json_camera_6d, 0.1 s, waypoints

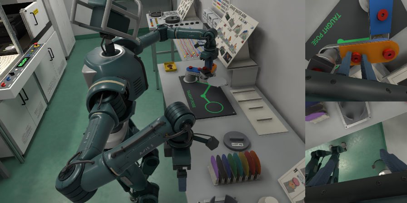R 85 204 675, 9 80 60, -4 60 -80, 110. L 336 -197 1353, 8 80 59, 77 -43 47, 23. Base. Camera 837, -9 -80 -60
{"right": {"position": [0.085, 0.204, 0.675], "rotation": [0.995, -0.051, -0.083, -0.035, 0.603, -0.797], "gripper": 0.110}, "left": {"position": [0.336, -0.197, 1.353], "rotation": [-0.635, -0.415, 0.652, 0.768, -0.432, 0.473], "gripper": 0.023}, "base": [0.000, 0.000, 0.000]}

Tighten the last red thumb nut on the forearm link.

{"right": {"position": [0.084, 0.204, 0.676], "rotation": [0.996, -0.051, -0.074, -0.029, 0.602, -0.798], "gripper": 0.110}, "left": {"position": [0.336, -0.198, 1.353], "rotation": [-0.198, -0.572, 0.796, 0.976, -0.186, 0.110], "gripper": 0.010}, "base": [0.000, 0.000, 0.001]}
